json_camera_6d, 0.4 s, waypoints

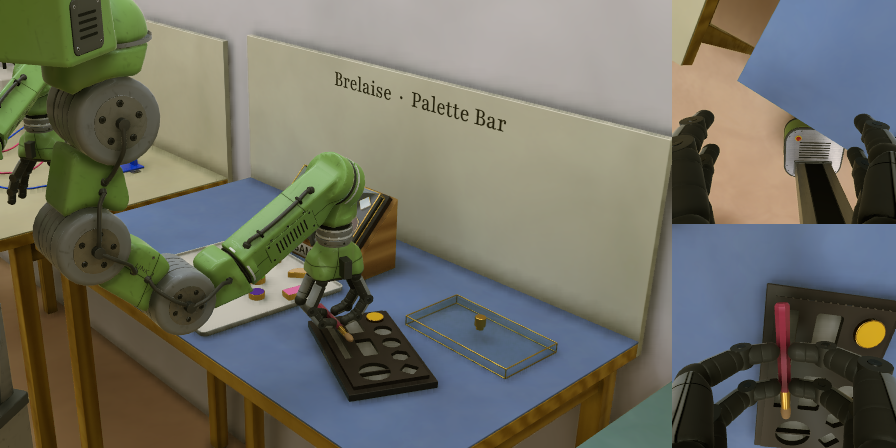R -4 164 1505, -1 92 39, 90 -16 40, 6, tips 19 -11 130, 18 11 130, -18 11 131, -18 -11 131. L -586 -50 1837, -1 92 38, 96 11 -25, 126, tips 18 74 147, 18 -74 147, -18 -74 147, -18 74 147. Base. Camera 772, 1 -92 -38
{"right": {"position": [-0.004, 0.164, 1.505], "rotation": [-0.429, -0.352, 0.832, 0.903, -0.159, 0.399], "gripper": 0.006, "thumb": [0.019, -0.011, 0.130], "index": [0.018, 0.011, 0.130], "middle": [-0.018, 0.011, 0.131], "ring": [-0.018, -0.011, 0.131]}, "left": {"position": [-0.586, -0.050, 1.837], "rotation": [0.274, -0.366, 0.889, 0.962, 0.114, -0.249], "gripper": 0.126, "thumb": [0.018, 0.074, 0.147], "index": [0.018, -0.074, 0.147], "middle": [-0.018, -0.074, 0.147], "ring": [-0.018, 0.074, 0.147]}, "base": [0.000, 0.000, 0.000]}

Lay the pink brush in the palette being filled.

{"right": {"position": [0.002, 0.176, 1.498], "rotation": [-0.285, -0.369, 0.885, 0.958, -0.099, 0.268], "gripper": 0.000, "thumb": [0.019, -0.006, 0.128], "index": [0.018, 0.003, 0.126], "middle": [-0.018, 0.001, 0.125], "ring": [-0.018, -0.002, 0.127]}, "left": {"position": [-0.586, -0.050, 1.837], "rotation": [0.274, -0.367, 0.889, 0.962, 0.114, -0.249], "gripper": 0.126, "thumb": [0.018, 0.074, 0.147], "index": [0.018, -0.074, 0.147], "middle": [-0.018, -0.074, 0.147], "ring": [-0.018, 0.074, 0.147]}, "base": [0.000, 0.000, 0.000]}
